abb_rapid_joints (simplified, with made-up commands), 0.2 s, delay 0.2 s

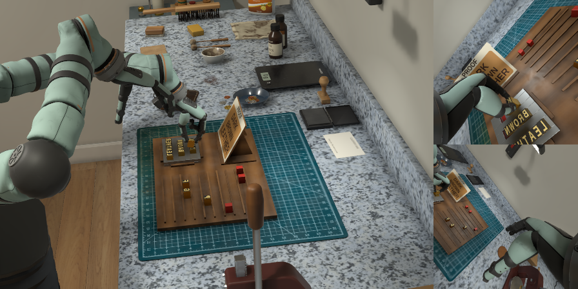R joints 115 84 -60 120 134 -115 103, 419 -206 326, 0 0 -100, 100 0 0, 81, tips 13 -10 103, 18 89 104, 3 90 105. L joints 78 48 -57 92 93 -97 78, 572 124 70, -19 3 -98, -97 17 19, 3, tips 13 -29 104, 13 -52 105, 6 -37 53. Torso joints 238. Base. Camera 261 -1457 952, 20 85 -49, 96 -27 -6
T_ROB_R: MoveAbsJ [114.6,83.5,-59.6,120.1,133.6,-114.9,102.7], v10, fine, tool0;
T_ROB_R: g_MoveTo 80.6;
T_ROB_R: Set_thumb [12.6,-10.3,103.3];
T_ROB_R: Set_index [17.8,89.0,104.3];
T_ROB_R: Set_middle [3.4,89.6,105.3];
T_ROB_L: MoveAbsJ [78.5,48.1,-56.7,92.4,93.5,-97.0,77.9], v10, fine, tool0;
T_ROB_L: g_MoveTo 3.4;
T_ROB_L: Set_thumb [12.8,-28.5,104.2];
T_ROB_L: Set_index [12.9,-51.8,105.2];
T_ROB_L: Set_middle [5.7,-37.3,52.9];
Set_torso [238.0];
Set_base [0.0,0.0,0.0];

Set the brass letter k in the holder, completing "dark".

T_ROB_R: MoveAbsJ [114.7,83.5,-59.6,120.2,133.7,-115.0,102.8], v10, fine, tool0;
T_ROB_L: MoveAbsJ [76.6,51.8,-55.0,89.3,95.5,-95.8,70.3], v80, fine, tool0;
T_ROB_L: g_MoveTo 0.0;
T_ROB_L: Set_thumb [13.8,-40.7,100.2];
T_ROB_L: Set_index [14.9,-38.0,100.3];
T_ROB_L: Set_middle [5.6,-37.3,52.8];
